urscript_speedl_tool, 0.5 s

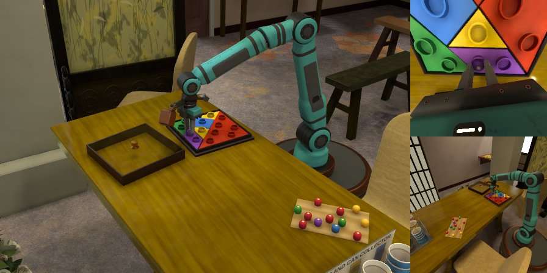R -72 989 1720, 0 100 1, 69 1 -72, 25. Base. Camera 1041, 0 51 86, 100 0 0

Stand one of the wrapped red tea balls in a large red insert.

speedl(in_tool([0.000, 0.000, -0.004, 0.00, 0.00, 0.00]), a=5)
rq_move(174)
set_base([0.000, 0.000, 0.000])
